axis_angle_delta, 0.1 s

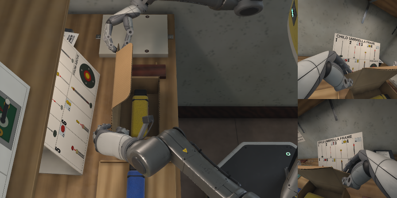R 619 -189 906, 0 77 -64, 100 0 0, 14, tips 16 35 134, 25 66 135, 7 64 135, -11 64 131. L 620 143 906, 0 -76 -64, -100 1 -1, 14, tips 16 -33 134, 25 -63 136, 6 -64 135, -11 -65 131. Base. Camera 500 921 1993, 1 -63 -77, -100 -1 -1

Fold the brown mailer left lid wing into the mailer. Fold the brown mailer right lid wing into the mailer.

right position: 0.0 0.4 -0.3; rotation: -0.03 0.04 -1.00 0.8; gripper: 0.7; thumb: 0.1 0.4 0.0; index: 0.0 -0.5 0.0; middle: 0.0 -0.5 0.0; ring: 0.0 -0.5 0.0
left position: 0.0 -0.4 -0.4; rotation: 0.02 0.05 1.00 1.0; gripper: 0.6; thumb: 0.1 -0.4 0.0; index: 0.0 0.6 0.0; middle: 0.0 0.5 0.0; ring: 0.0 0.5 0.0
base: 0.0 0.0 0.0
